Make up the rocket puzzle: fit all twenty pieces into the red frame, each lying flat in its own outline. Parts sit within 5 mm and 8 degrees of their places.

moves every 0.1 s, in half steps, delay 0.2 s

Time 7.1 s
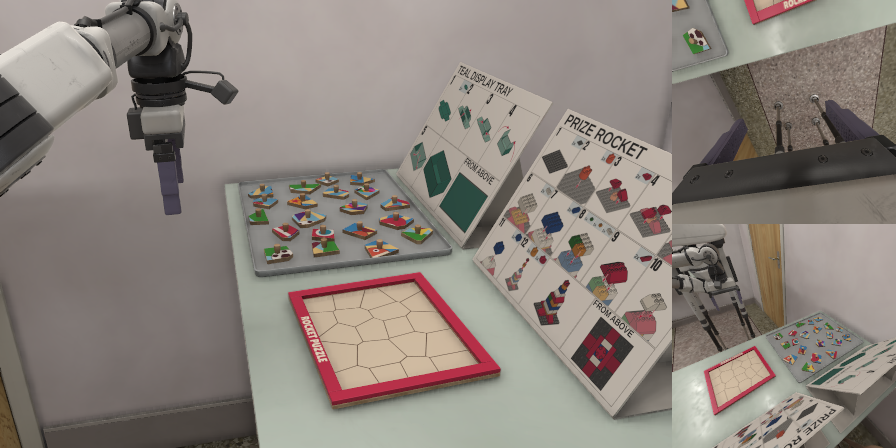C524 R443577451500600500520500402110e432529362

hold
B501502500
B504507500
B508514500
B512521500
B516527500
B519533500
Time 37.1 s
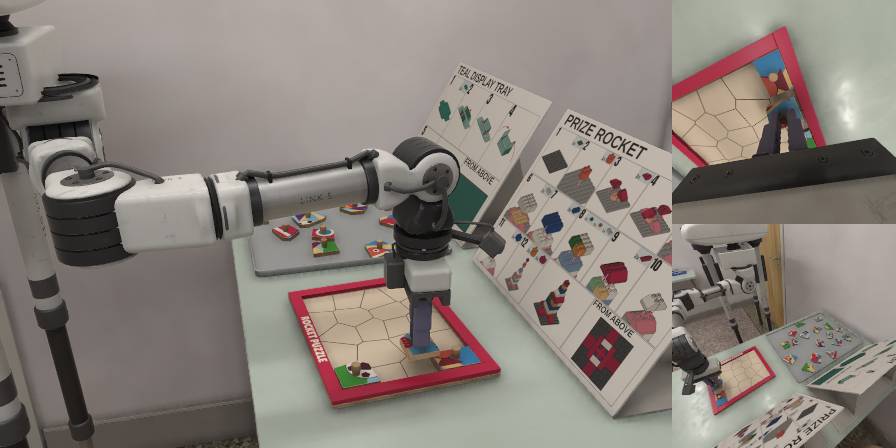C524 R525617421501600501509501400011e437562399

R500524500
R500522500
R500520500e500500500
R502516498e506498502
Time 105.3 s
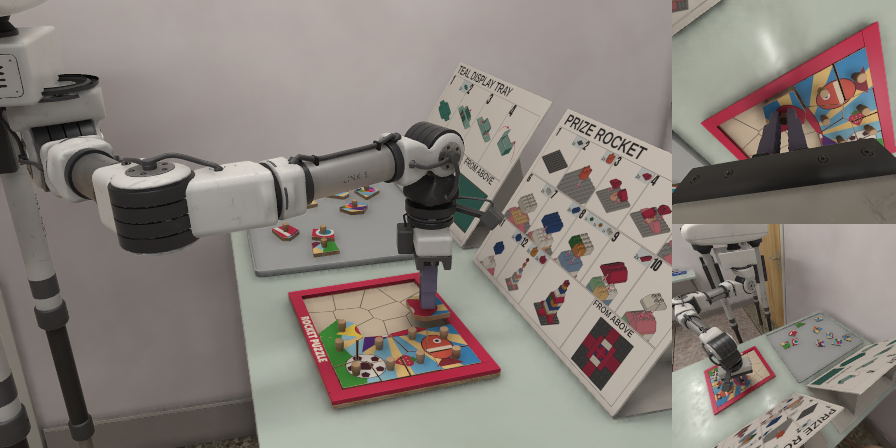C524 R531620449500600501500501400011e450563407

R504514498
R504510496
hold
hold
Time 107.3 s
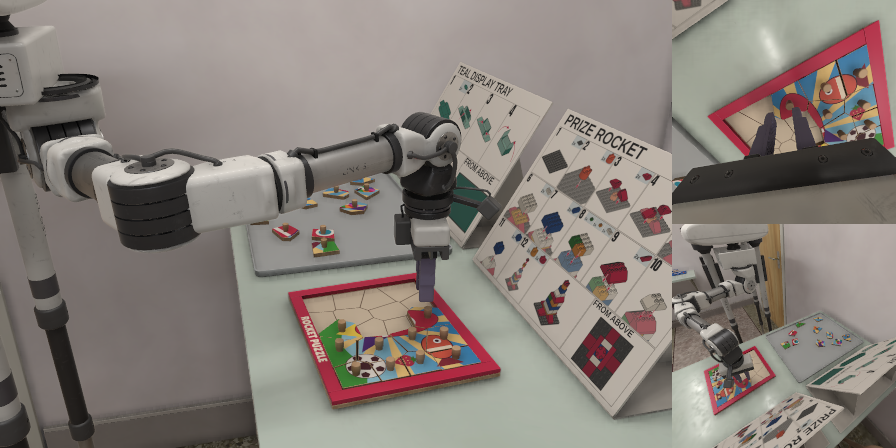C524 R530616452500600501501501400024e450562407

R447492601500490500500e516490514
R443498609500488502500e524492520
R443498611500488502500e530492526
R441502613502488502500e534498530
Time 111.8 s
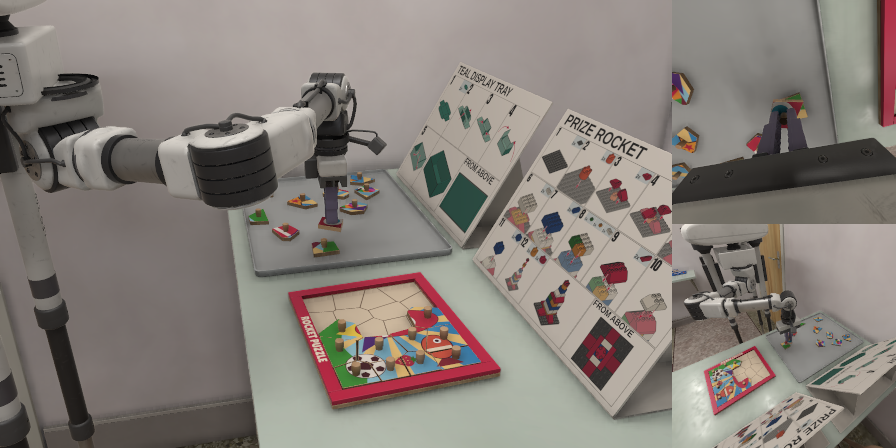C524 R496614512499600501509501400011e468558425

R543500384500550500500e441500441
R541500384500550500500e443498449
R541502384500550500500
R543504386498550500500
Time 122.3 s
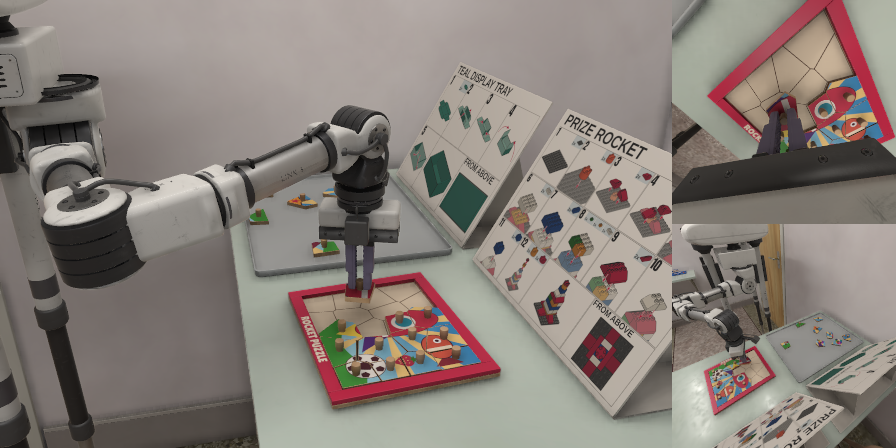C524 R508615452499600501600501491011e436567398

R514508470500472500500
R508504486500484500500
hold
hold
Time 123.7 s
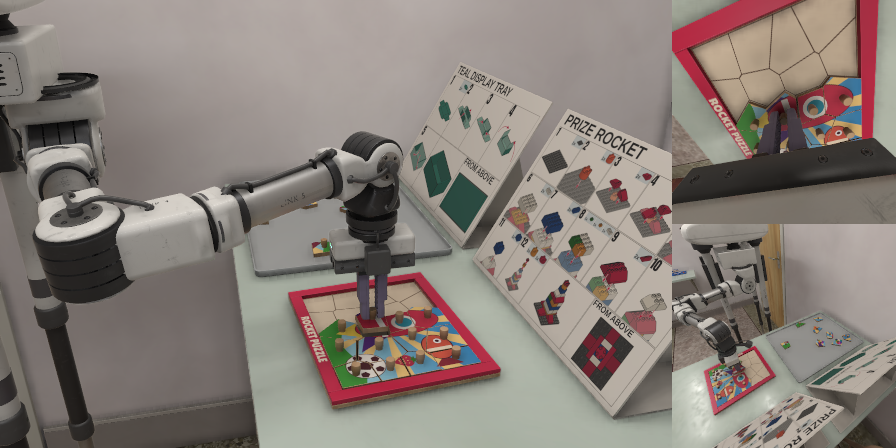C524 R511622444500600500598500518011e434571397

R498504496
hold
hold
hold
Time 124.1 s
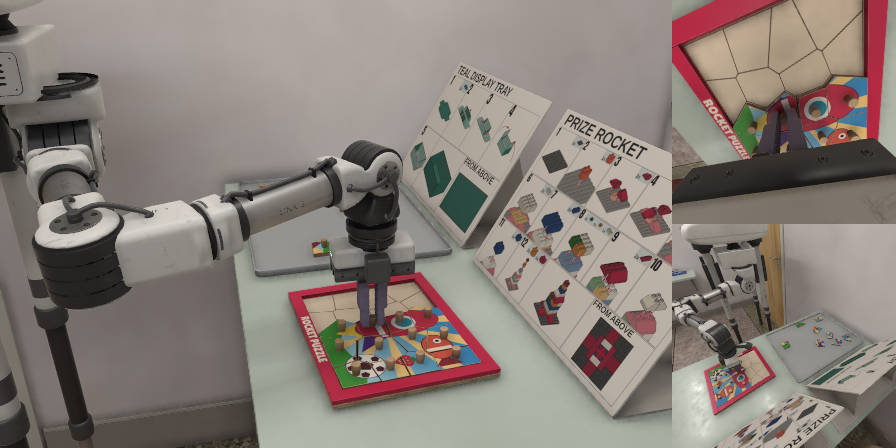C524 R511624443500600500598500518011e433573397

R500502500500500500513
hold
hold
hold
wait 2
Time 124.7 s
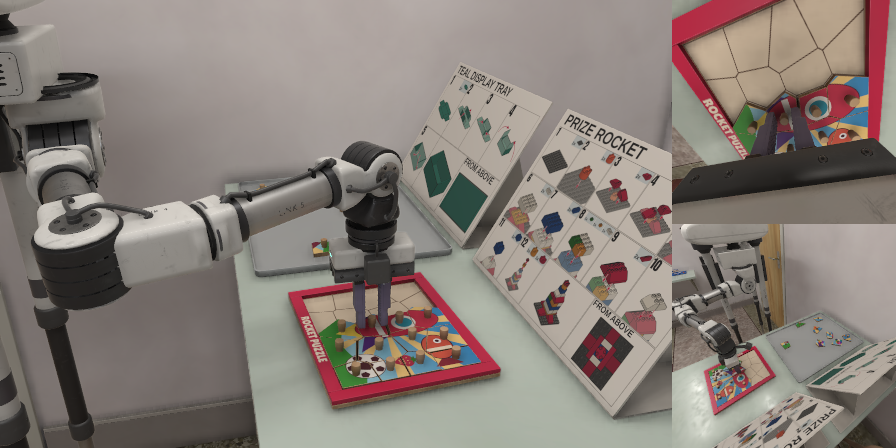C524 R511624443500600500598500518024e433573397

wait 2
R500480500
R500462502e502476500
R500454516e508470502
R500462534
R501474560
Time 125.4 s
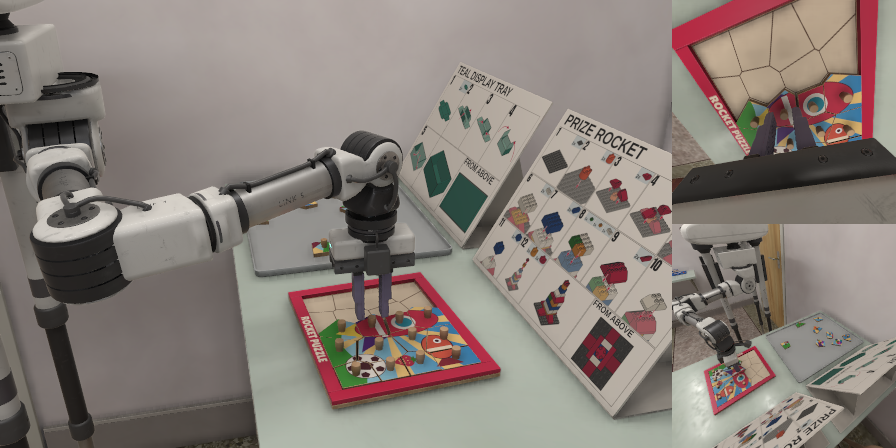C524 R511620444500600500598500518024e433571397

R501478582
R499488606e558492533
R501494622e568486543
R501498632e575490551
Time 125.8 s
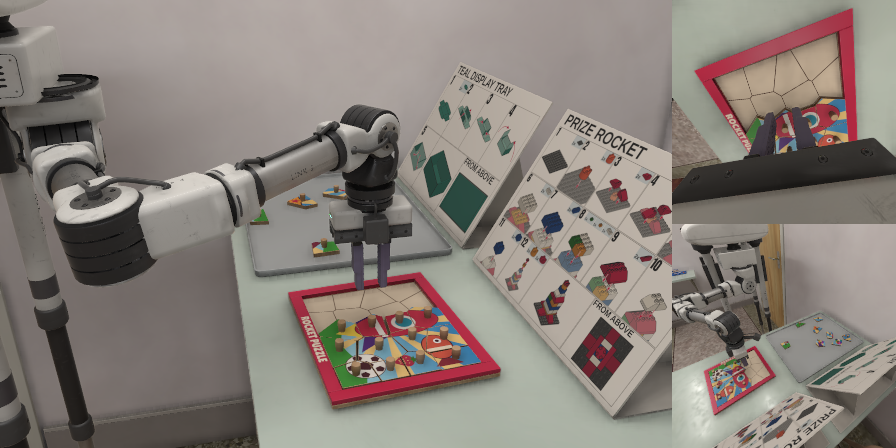C524 R511614456500600500598500518024e439567400

R501500634e577496559
R501498634e579494569
R499504632e575498573
R501500632e573492581
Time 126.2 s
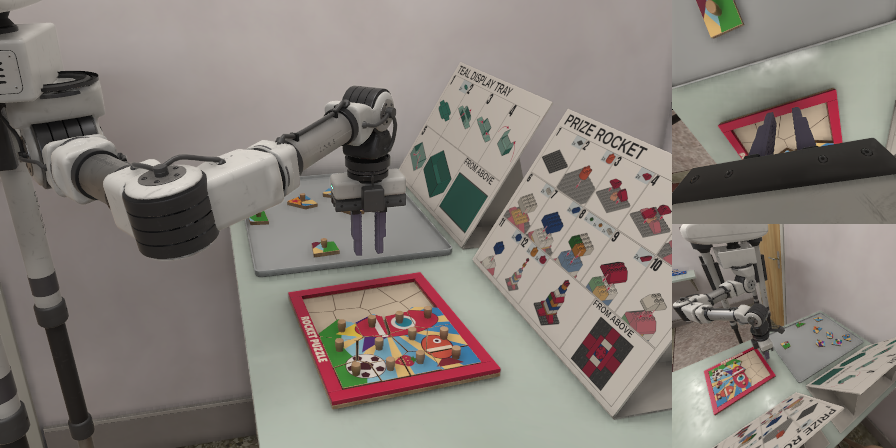C524 R511614483500600500598500518024e454565410

R499500632502500500500e569492587
R499500632e565498593
R501500632e561500601
R501500632e555496607
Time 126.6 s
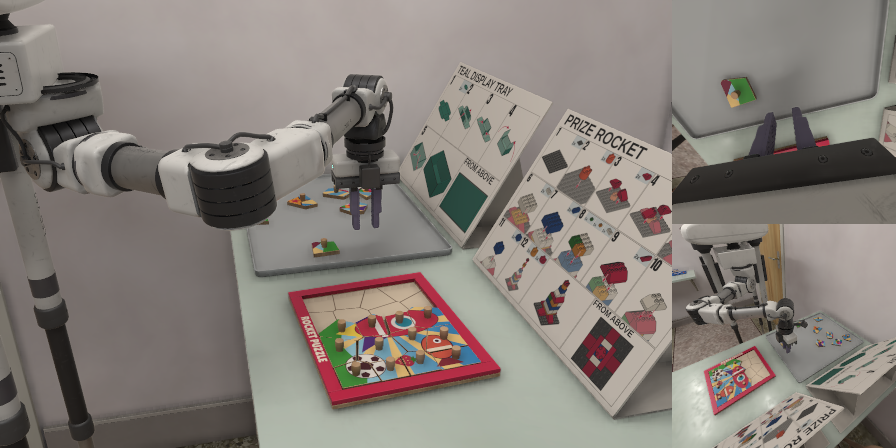C524 R511614509500600500598500518024e469564426

R501500632e547494609
R499498632e541492616
R499500632e533496618
R499500632e525500620
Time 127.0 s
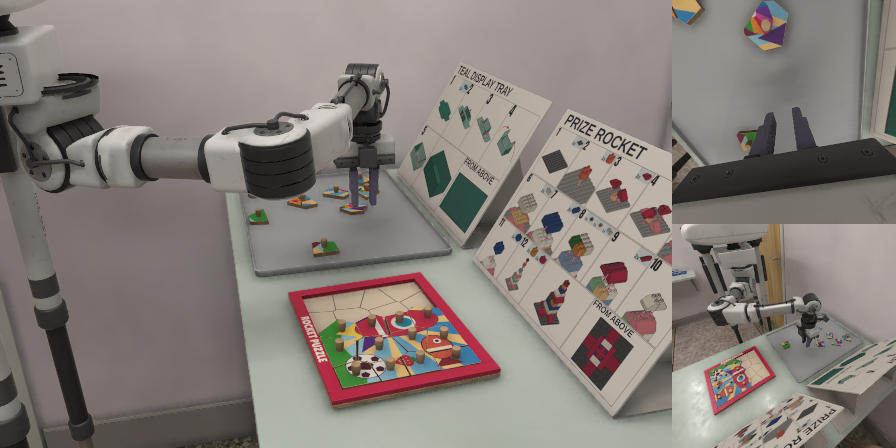C524 R511614535500600500598500518024e480563447

R501500630e517498624
R501502630e509500628
R501506632e499502630
R501508632e489504630
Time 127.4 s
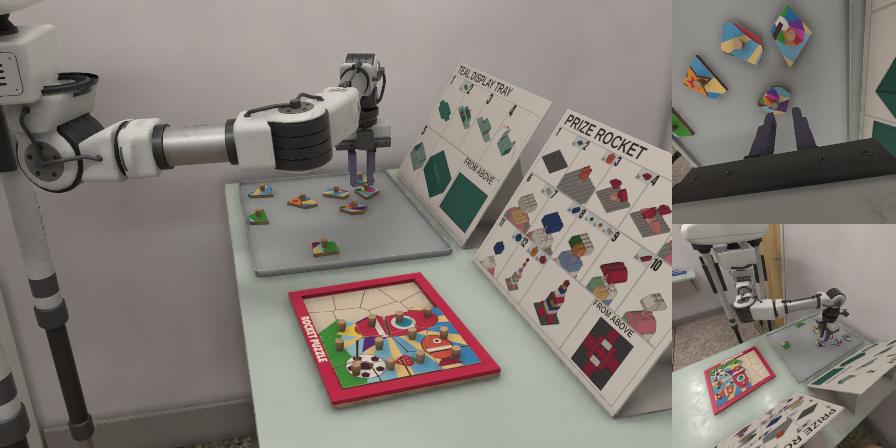C524 R511614561499600500598501518024e486562471

R501512628502498500500e479502630
R501516616e473506624
R501516598e469508604
R501514572e473506582
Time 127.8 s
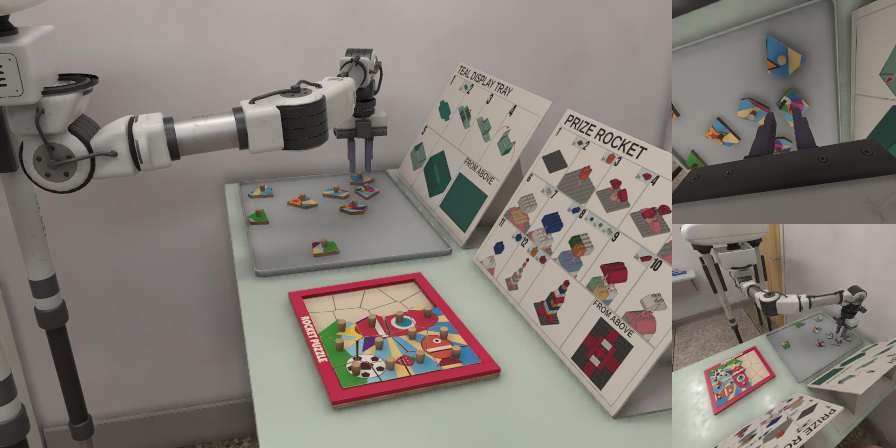C524 R511616587499600500598501519024e484563498

R501512548
R504506524
R502504508
R502500500
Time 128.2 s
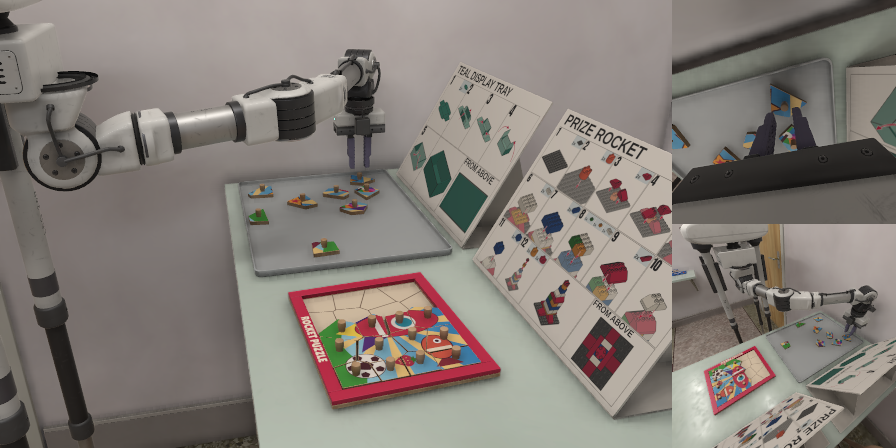C524 R511618601499600500598501519024e479564516

hold
hold
R500510500
R500520502
R500528502500498498500
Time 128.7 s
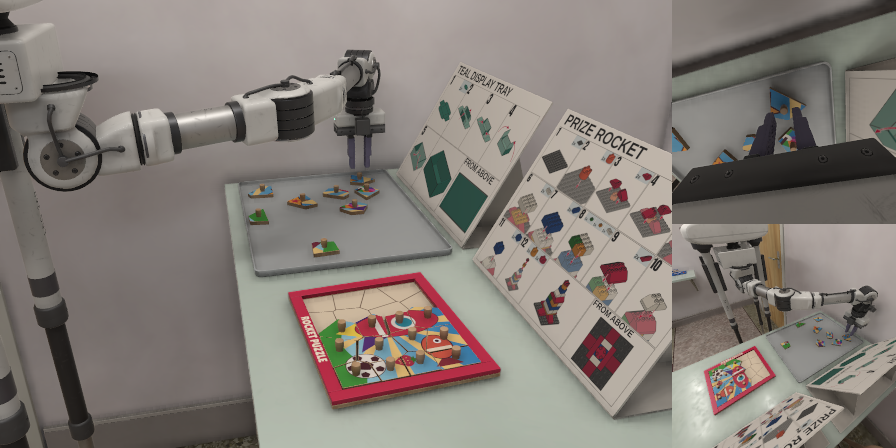C524 R511619601499600501598501519024e478564517

R500526500
R500520498
R502514498
R500508500
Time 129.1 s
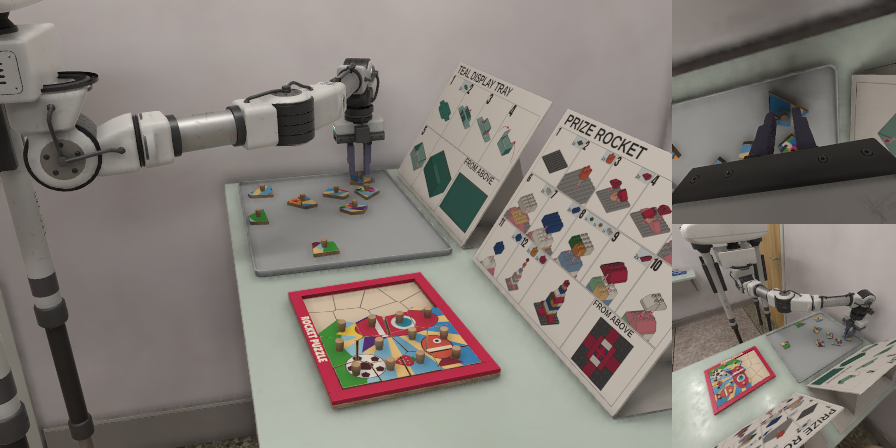C524 R511624602500600501598500520024e478567517

hold
hold
R500500500500500500476
hold
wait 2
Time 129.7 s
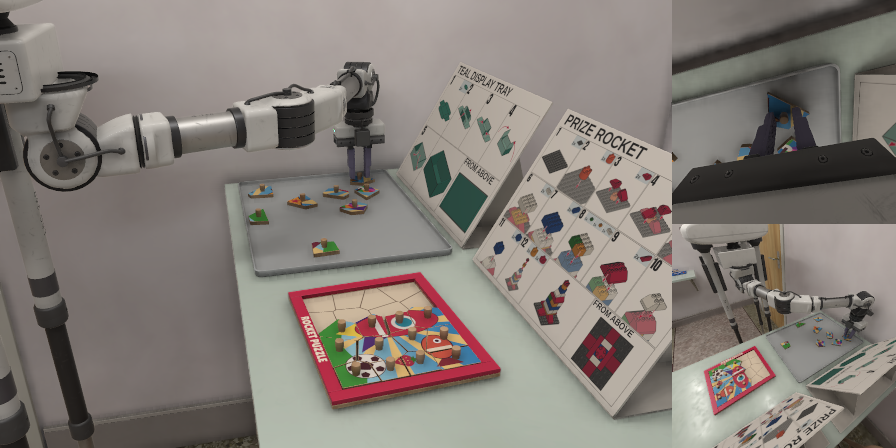C524 R511625602500600501598500520024e478568516

hold
hold
hold
hold
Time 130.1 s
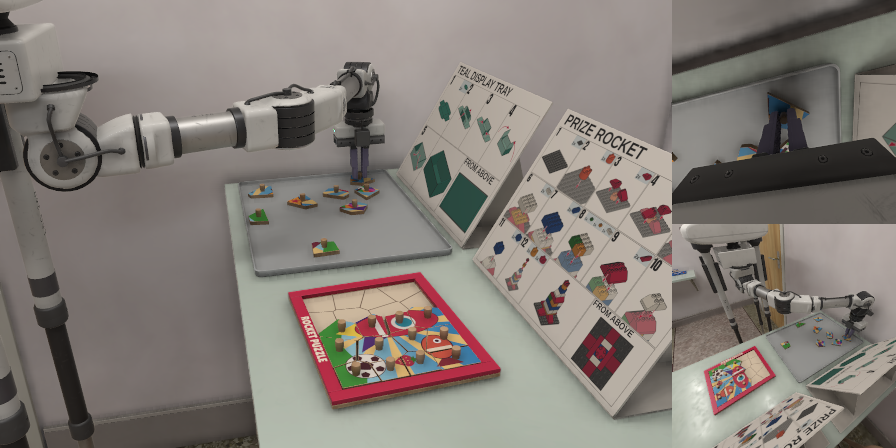C524 R511625602500600501598500520011e478568516

R500480500
R500460498
R502448486500504500500
R504456468500506500500e514472472
R509468444500510502500e523480444
R511480420500512502500e529488418
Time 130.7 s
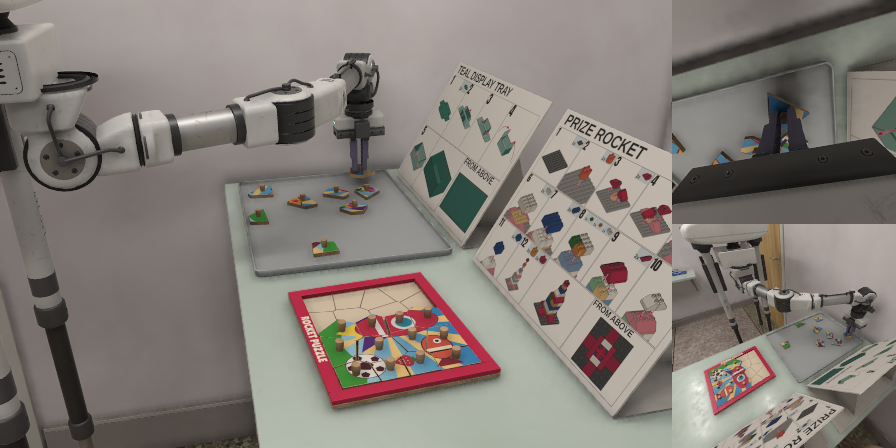C524 R511619601500600501598500519011e479565516

R515488398500516502500e531496396
R517494382500518500500e527498382
R517498374500520500500e519500374
R517500372498522502500e509498378
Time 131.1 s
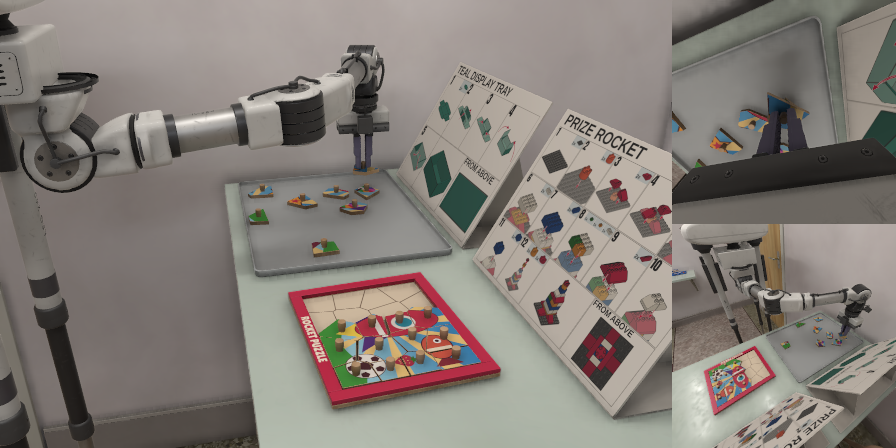C524 R513614586500600501599500511011e484562500

R517498372498522502500e501498382
R517500372498520502500e493504382
R517500372500520500500e487504384
R517500372500520500500e481502392
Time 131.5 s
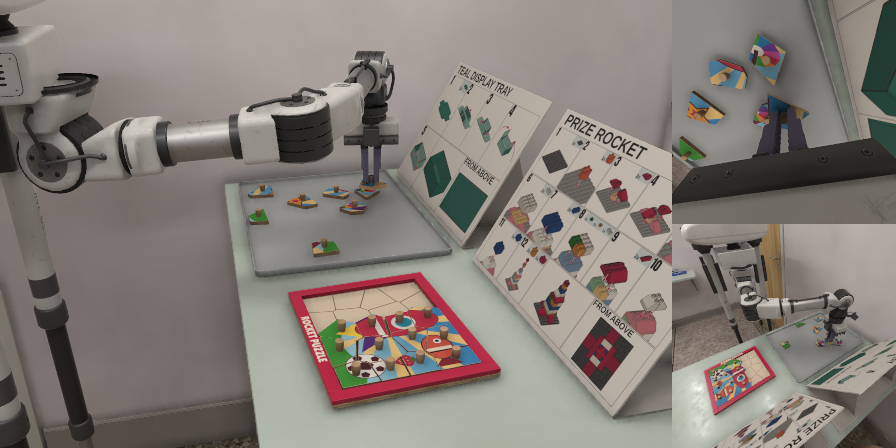C524 R516613561500600501600500496011e486562475

R517500372500520500500e473502392
R517502372500520502500e469504400
R519500374500520502500e463498404
R517500374498520500500
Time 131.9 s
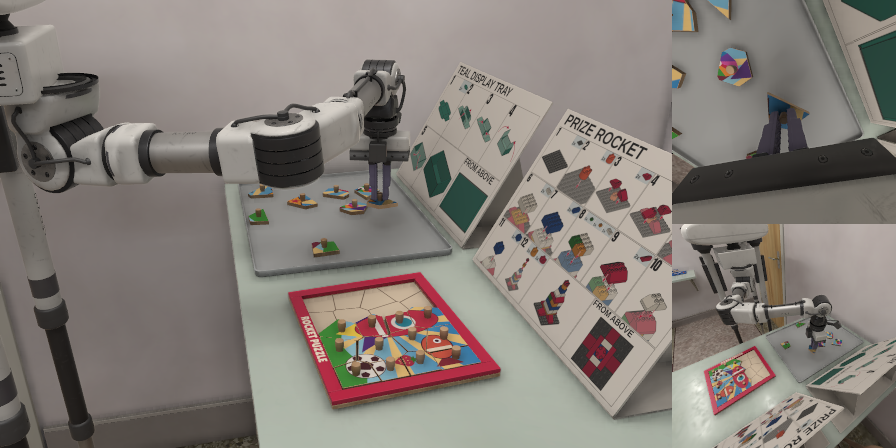C524 R520614535500600501598500483011e482563452

R517500374498520500500
R517500372500522500500e455504421
R517502372500522502500e451500425
R517504372500520500500e449502429
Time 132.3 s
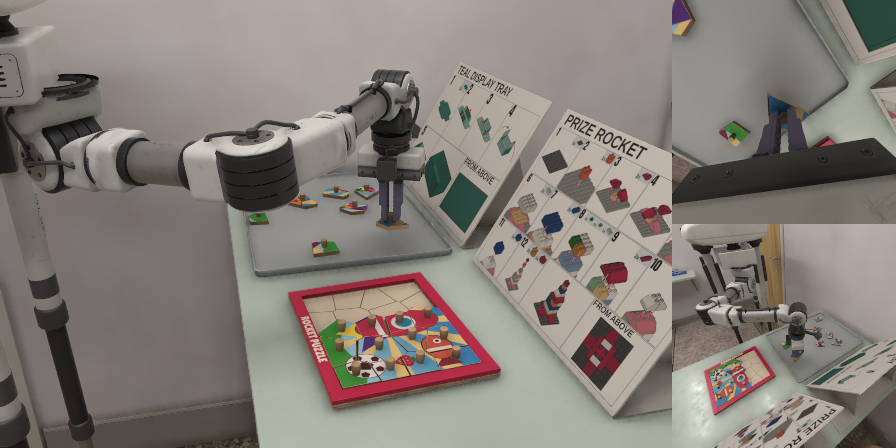C524 R523613510500600501595500469011e474563434

R517506372498520500500e451506437
R517508374498520500500e451504443
R515512388498518500500e458506456
R513514406500516500500e460508462
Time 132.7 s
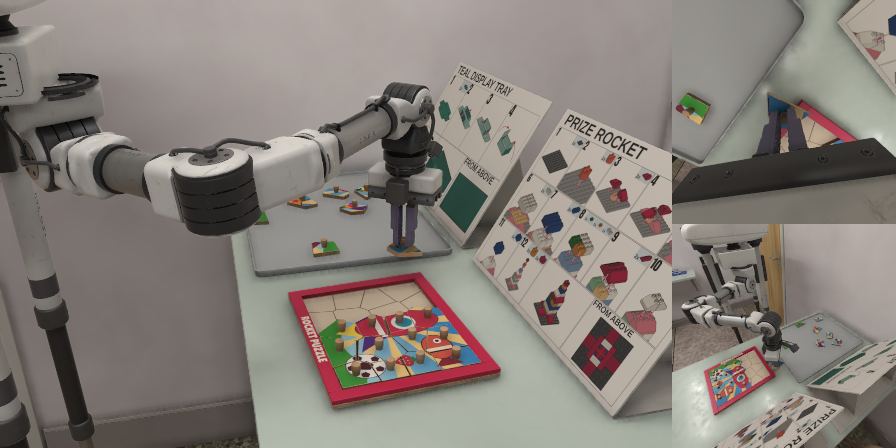C524 R527614485500600501590500456011e464564419

R509510430500512500500
R507510452500508500500
R504502478
hold
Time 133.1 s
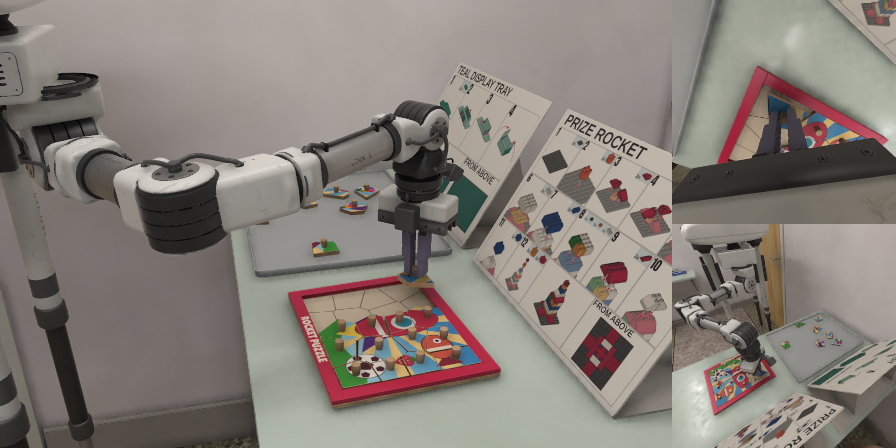C524 R529617465500600501584500446011e456565411

hold
R500500500
hold
R500504498
R500512498
R500518498
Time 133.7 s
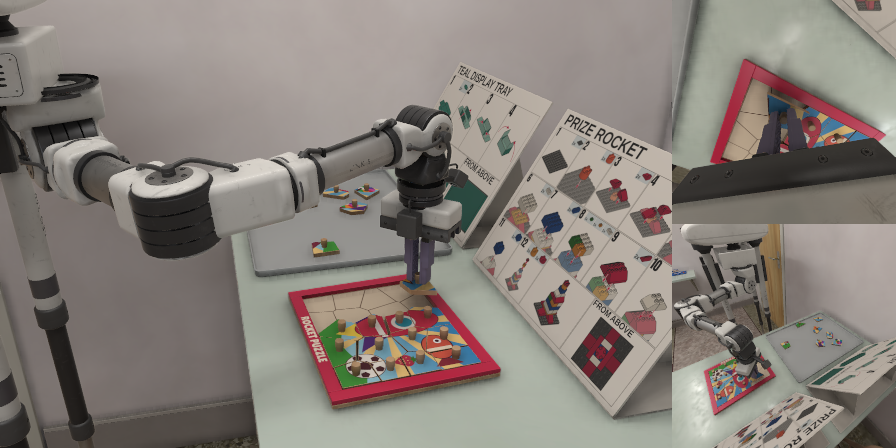C524 R529617462500600501583500445011e455566411

R500522500
R500522500
R500522500
R500518498
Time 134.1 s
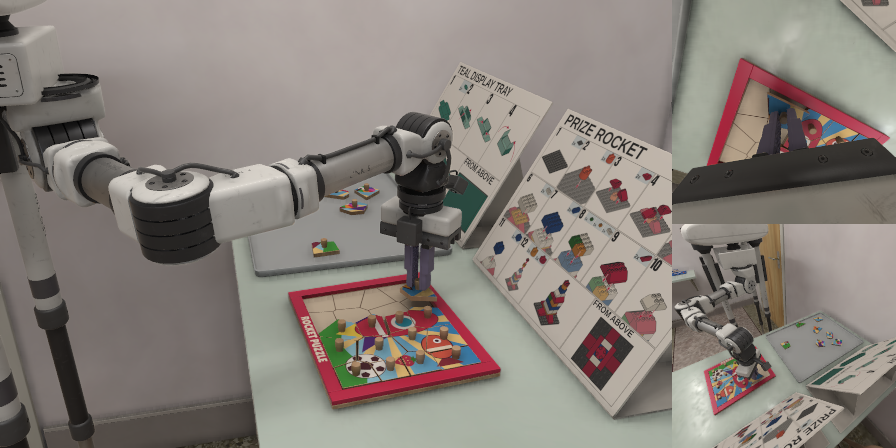C524 R529620462500600501583500445011e455568410

R502514498
R504508496
hold
hold
